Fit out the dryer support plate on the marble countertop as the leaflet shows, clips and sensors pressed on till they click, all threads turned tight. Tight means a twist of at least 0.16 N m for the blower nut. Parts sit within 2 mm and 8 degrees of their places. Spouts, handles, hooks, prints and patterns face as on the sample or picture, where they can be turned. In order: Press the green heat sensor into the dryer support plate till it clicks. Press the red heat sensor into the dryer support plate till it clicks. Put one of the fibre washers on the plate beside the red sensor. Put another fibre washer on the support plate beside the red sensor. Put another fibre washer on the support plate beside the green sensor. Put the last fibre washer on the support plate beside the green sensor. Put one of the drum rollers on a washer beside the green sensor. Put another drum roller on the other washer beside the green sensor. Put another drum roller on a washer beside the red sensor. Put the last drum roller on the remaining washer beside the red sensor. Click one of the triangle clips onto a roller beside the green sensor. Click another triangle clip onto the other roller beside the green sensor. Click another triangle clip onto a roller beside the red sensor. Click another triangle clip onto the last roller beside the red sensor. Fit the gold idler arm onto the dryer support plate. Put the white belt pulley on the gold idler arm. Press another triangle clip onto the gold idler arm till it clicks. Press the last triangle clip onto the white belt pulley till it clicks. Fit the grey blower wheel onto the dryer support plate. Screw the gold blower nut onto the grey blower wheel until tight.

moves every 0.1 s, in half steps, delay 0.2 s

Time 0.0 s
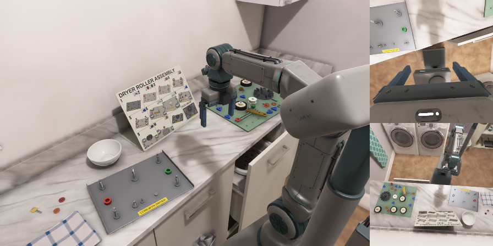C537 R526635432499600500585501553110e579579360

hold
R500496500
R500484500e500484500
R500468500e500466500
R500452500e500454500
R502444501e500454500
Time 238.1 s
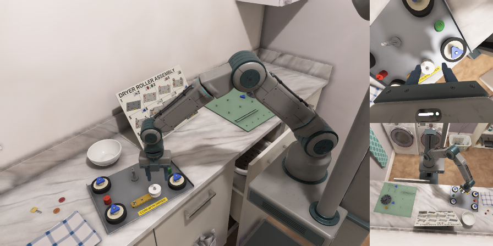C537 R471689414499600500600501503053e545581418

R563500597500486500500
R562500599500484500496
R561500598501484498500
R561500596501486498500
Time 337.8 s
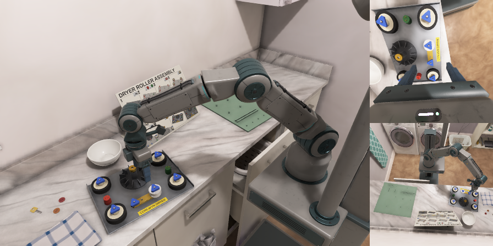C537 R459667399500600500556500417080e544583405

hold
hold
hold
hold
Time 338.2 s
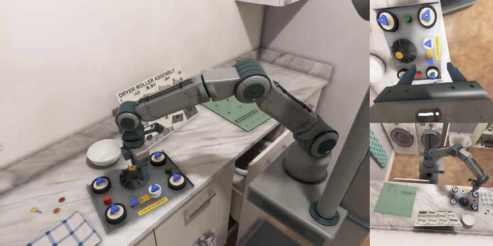C537 R459665398500600500556500417080e544584405

hold
hold
hold
hold
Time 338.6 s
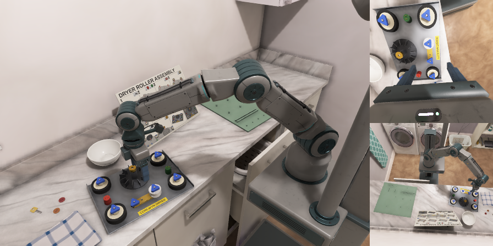C537 R459665398500600500556500417080e544584405

hold
hold
hold
hold
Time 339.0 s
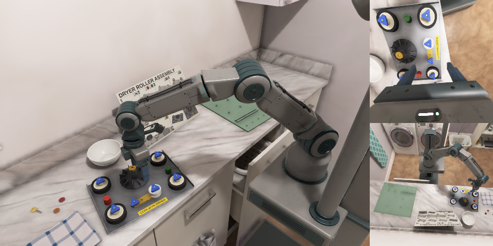C537 R459665398500600500556500417080e544584405

done
